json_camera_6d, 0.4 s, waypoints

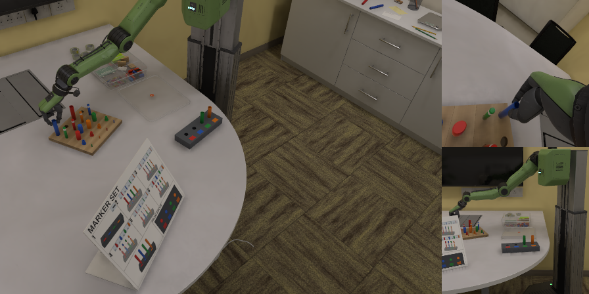R -710 -106 1670, -8 71 70, -82 36 -45, 4, tips 15 32 124, 16 59 125, 7 45 62, -10 43 56. Base. Camera 1247, 8 -71 -70
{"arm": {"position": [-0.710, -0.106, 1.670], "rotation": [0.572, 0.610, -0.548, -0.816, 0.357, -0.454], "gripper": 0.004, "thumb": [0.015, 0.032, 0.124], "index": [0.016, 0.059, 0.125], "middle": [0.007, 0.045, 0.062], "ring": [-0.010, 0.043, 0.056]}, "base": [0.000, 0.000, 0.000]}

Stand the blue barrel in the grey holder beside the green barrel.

{"arm": {"position": [-0.683, -0.151, 1.632], "rotation": [0.561, 0.615, -0.553, -0.823, 0.347, -0.449], "gripper": 0.000, "thumb": [0.017, 0.044, 0.121], "index": [0.018, 0.046, 0.121], "middle": [0.007, 0.045, 0.062], "ring": [-0.010, 0.043, 0.056]}, "base": [0.000, 0.000, 0.000]}
